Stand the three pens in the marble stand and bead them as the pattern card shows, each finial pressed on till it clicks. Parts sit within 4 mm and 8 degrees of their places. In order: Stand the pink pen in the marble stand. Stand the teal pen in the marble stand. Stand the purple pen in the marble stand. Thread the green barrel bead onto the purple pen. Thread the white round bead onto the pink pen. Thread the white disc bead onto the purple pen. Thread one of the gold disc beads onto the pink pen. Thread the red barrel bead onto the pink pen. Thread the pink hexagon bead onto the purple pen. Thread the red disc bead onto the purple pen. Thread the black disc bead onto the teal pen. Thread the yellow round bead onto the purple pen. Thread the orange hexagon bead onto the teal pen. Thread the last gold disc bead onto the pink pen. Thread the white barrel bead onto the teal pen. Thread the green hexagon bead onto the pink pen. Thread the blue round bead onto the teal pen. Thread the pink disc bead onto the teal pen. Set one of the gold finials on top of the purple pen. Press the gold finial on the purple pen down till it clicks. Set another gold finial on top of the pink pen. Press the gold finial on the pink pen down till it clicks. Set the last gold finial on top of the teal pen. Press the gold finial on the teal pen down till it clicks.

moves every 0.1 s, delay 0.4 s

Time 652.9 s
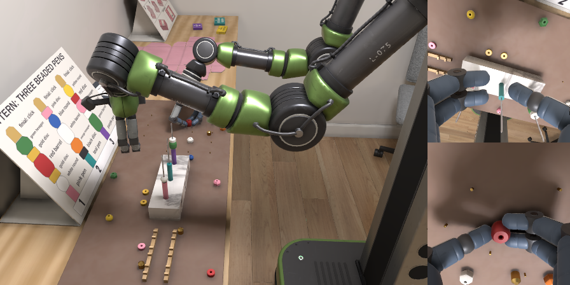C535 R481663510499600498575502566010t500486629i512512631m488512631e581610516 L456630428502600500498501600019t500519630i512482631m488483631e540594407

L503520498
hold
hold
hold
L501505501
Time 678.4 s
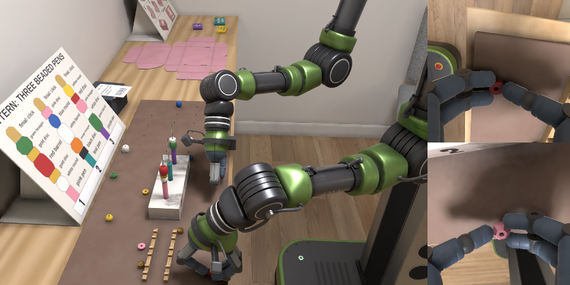C535 R502657439500600498511502599011t500486629i512513631m488514630e579608501 L498663373493600500400493502007t500512629i512488630m488488630e600612406

R474427510501517499500t500503499
R470430513501518499500i500497498m500497499
R466442516501518500500i500498499m500498500
R464457518500516500500t500502499
R465479518500514500500
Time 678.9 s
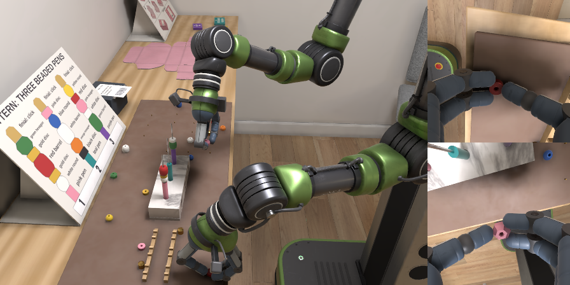C535 R495630440500600500525500597011t500486629i512513631m488514630e572605497 L498663373493600500400493502007t500512629i512488630m488488630e600612406

R470496516500511501500
R480509511500508501500
R489515507
hold
R500507502
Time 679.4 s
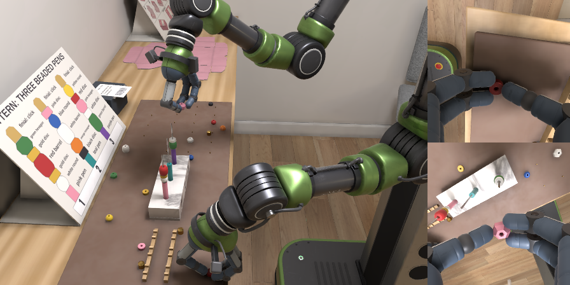C535 R480611447501600500548499588011t500486629i512513631m488514631e556597494 L498663373493600500400493502007t500512629i512488630m488488630e600612406

R501502501
hold
hold
R498506502
R496513504
